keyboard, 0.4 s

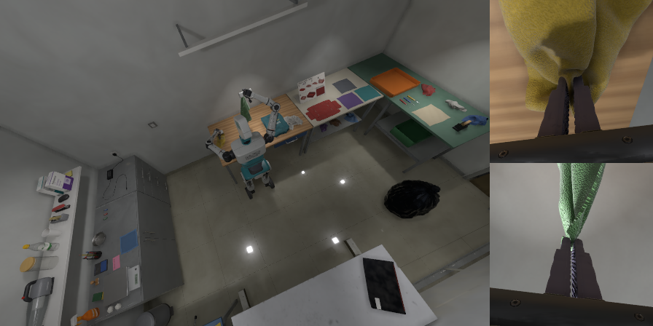R -216 1186 1477, -31 58 75, -92 0 -38, 4. L -649 1814 1430, -17 90 40, -92 0 -38, 7. Base. Camera 1852, -14 87 46, 99 16 0

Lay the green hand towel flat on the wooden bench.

R> x4 L> z13
